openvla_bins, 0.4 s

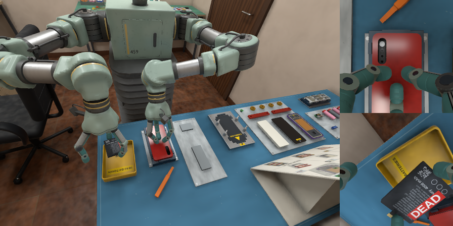R -194 112 473, -6 84 54, 75 -31 58, 95, tips 0 -61 146, 52 28 146, -40 25 147. L -38 97 579, 4 93 37, -67 30 -68, 16, tips 0 16 147, 14 -8 147, -14 -8 147. Base. Camera 1345, 9 -70 -71

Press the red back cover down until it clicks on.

128 128 128 128 128 128 144 128 128 128 128 128 128 128 128 128 126 139 140 128 128 127 29 128 128 128 128 128 128 128 128 128 128 128 128
